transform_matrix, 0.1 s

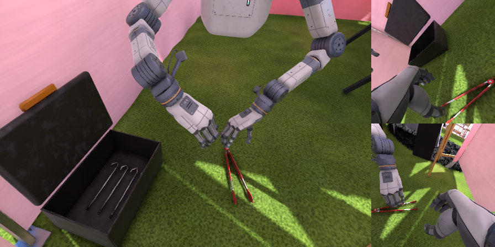R 489 -15 352, -23 7 -97, 26 96 1, 42, tips 15 19 124, 21 75 125, 4 75 125, -12 76 122, -27 78 109. L 338 101 192, 25 8 -97, -35 94 -1, 71, tips 15 -4 125, 21 -90 126, 4 -90 125, -12 -91 122, -28 -93 108. Camera 905 53 760, -72 -19 -67, -26 96 1
right matrix: -0.936 0.264 -0.233 0.489 0.254 0.965 0.071 -0.015 0.243 0.007 -0.970 0.352; gripper: 0.042; thumb: 0.015 0.019 0.124; index: 0.021 0.075 0.125; middle: 0.004 0.075 0.125; ring: -0.012 0.076 0.122; little: -0.027 0.078 0.109
left matrix: -0.904 -0.350 0.247 0.338 -0.340 0.937 0.084 0.101 -0.261 -0.008 -0.965 0.192; gripper: 0.071; thumb: 0.015 -0.004 0.125; index: 0.021 -0.090 0.126; middle: 0.004 -0.090 0.125; ring: -0.012 -0.091 0.122; little: -0.028 -0.093 0.108

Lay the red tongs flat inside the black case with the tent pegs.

right matrix: -0.936 0.264 -0.232 0.489 0.255 0.964 0.070 -0.015 0.242 0.007 -0.970 0.332; index: 0.021 0.076 0.126
left matrix: -0.904 -0.350 0.247 0.338 -0.340 0.937 0.085 0.101 -0.261 -0.008 -0.965 0.172; ring: -0.013 -0.091 0.122
